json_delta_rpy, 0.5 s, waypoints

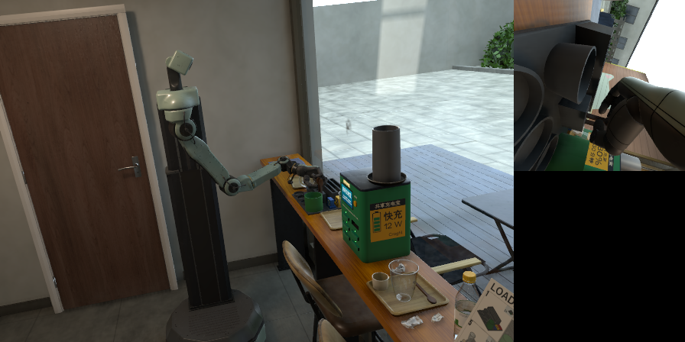R 142 655 87, 93 3 -37, 1 99 11, 6, tips 22 39 128, 24 74 131, 8 53 89, -13 48 79. Base. Camera 2154 24 881, -94 14 -31, 18 98 -11

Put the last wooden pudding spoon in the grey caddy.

{"arm": {"position": {"x": -5.5, "y": -59.6, "z": 16.1}, "rotation": {"roll": -0.2, "pitch": 11.7, "yaw": 2.4}, "grip": 0.06, "thumb": {"thumb_x": 0.0, "thumb_y": -1.0, "thumb_z": 1.0}, "index": {"index_x": -0.4, "index_y": -0.2, "index_z": -0.2}, "middle": {"middle_x": 0.0, "middle_y": -0.4, "middle_z": -0.4}, "ring": {"ring_x": 0.0, "ring_y": -0.2, "ring_z": -0.4}}}
